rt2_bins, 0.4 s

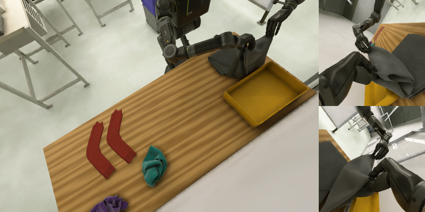R 534 55 1027, 33 39 -86, -17 92 35, 3, tips 15 29 125, 21 46 124, 5 48 126, -13 48 122, -28 48 109. L 528 234 1027, 36 -36 -86, 10 93 -35, 0, tips 14 -35 124, 24 -47 125, 4 -48 126, -13 -47 122, -28 -49 109. Base. Camera 908 -669 1786, -41 10 -91, 51 85 -14

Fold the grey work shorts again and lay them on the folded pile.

0 128 128 127 128 128 128 255 128 128 128 128 128 128 128 128 128 128 128 128 128 128 128 128 128 128 128 128 128 255 128 128 128 128 128 128 128 128 128 128 128 128 128 128 128 128 128 128
